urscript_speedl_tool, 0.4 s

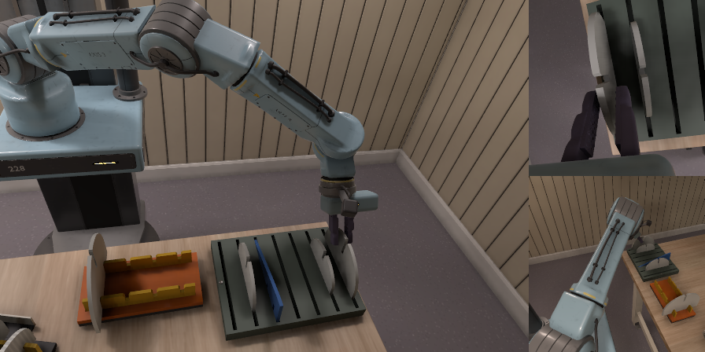R 201 556 464, 12 84 -52, -97 0 -23, 18. Camera 641, 7 66 75, 99 -10 0

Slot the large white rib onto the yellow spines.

speedl(in_tool([0.001, -0.008, -0.002, 0.00, 0.00, 0.00]), a=5)
rq_move(212)
